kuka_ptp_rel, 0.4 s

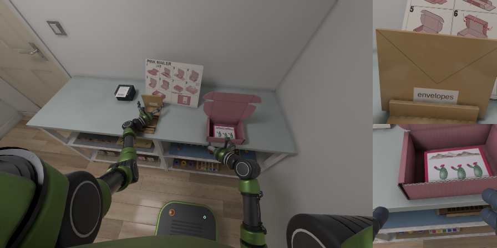R joints -5 -24 135 41 -65 74, 467 -131 916, 76 0 -65, 0 -100 0, 99, tips 0 -59 145, 12 57 147, -12 57 147. L joints 23 21 54 96 -64 -15, 758 346 869, 100 0 -2, 0 -100 0, 126, tips 0 88 137, 12 -87 138, -12 -87 139. Torso joints 590. Base. Head 7 54. Camera 105 10 1586, 58 7 -81, 12 -99 0

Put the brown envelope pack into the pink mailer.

R: PTP_REL {A1 0.00, A2 0.05, A3 -0.05, A4 0.00, A5 -0.01, A6 0.01}
R: GRIP(99.2)
L: PTP_REL {A1 -0.69, A2 2.56, A3 -4.32, A4 1.07, A5 0.46, A6 -2.02}
L: SET_thumb({thumb_x 0.0, thumb_y 6.9, thumb_z -4.9})
L: SET_index({index_x 0.0, index_y -6.8, index_z -5.0})
L: SET_middle({middle_x 0.0, middle_y -6.7, middle_z -4.9})
